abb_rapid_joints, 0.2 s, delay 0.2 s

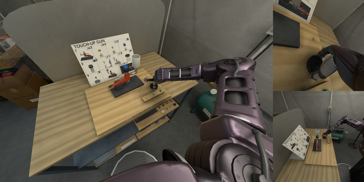R joints 97 58 -123 105 44 -59 94, 526 -294 883, -1 0 -100, 90 -44 -1, 53, tips 12 6 105, 20 71 106, 5 71 105, -8 34 51, -18 33 46. Torso joints 663. Base. Camera 124 -27 1380, 61 -20 -77, -31 -95 0
MoveAbsJ [97.3,57.9,-123.2,105.2,44.5,-58.7,94.1], vmax, fine, tool0;
g_MoveTo 53.0;
Set_thumb [12.4,5.6,104.6];
Set_index [19.8,71.2,105.7];
Set_middle [5.0,71.3,105.4];
Set_ring [-8.4,33.7,50.7];
Set_little [-17.7,32.8,45.8];
Set_torso [663.5];
Set_base [0.0,0.0,0.0];

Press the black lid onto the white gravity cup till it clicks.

MoveAbsJ [101.2,58.9,-121.8,106.7,48.8,-60.6,89.3], vmax, fine, tool0;
g_MoveTo 38.1;
Set_thumb [12.7,17.5,104.2];
Set_index [19.4,65.8,105.5];
Set_middle [5.0,64.7,104.5];
Set_ring [-8.4,33.7,48.7];
Set_little [-17.7,33.8,43.8];
Set_base [0.0,0.1,0.0];
